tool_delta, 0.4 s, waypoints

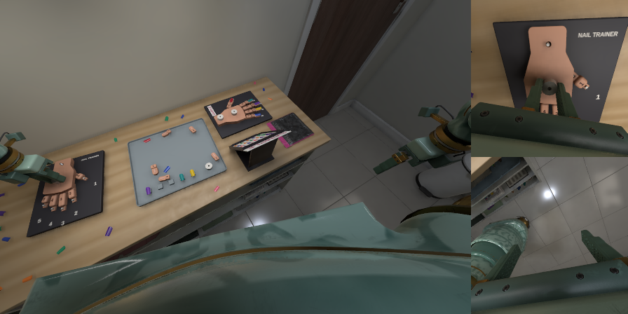R 477 415 206, 0 100 0, 98 0 21, 110. L -612 500 197, 0 100 0, 99 0 10, 25. Base. Camera 547, 0 87 49, 100 0 0

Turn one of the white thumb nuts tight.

R500500500 L500500500501500433515 B500500500
